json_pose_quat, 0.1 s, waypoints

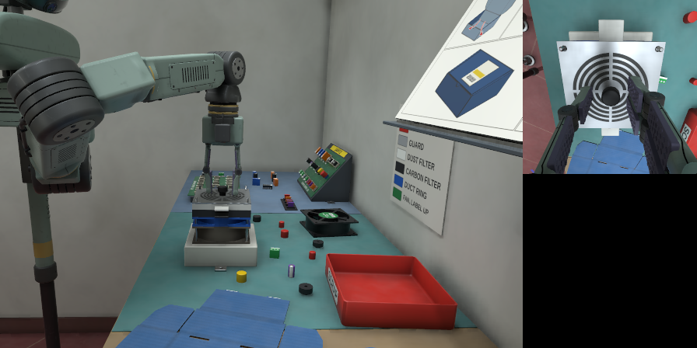R 567 -19 157, 0 1 -100, 100 1 0, 43. Base. Camera 592 -880 366, 7 98 -21, 100 -6 3
{"arm": {"position": [0.567, -0.019, 0.157], "rotation": [0.002, -0.704, -0.710, -0.001], "gripper": 0.043}, "base": [0.000, 0.000, 0.000]}

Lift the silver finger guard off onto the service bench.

{"arm": {"position": [0.567, -0.019, 0.158], "gripper": 0.009}, "base": [-0.001, 0.000, 0.000]}
